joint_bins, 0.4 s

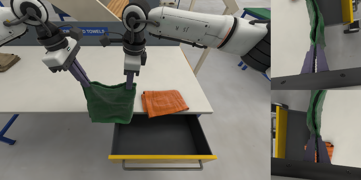R joints 95 12 -87 85 -85 88 -17, 469 27 1013, 3 12 -99, 100 0 3, 5. L joints 86 49 -72 102 -85 96 -37, 468 203 1029, 2 -17 -98, -100 0 -3, 5. Torso joints 390. Base. Head 0 49. Camera 148 0 1356, 65 0 -76, 0 -100 0

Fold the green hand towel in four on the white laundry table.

123 118 122 94 114 118 102 0 122 113 123 96 108 113 106 0 128 128 128 128 128 128
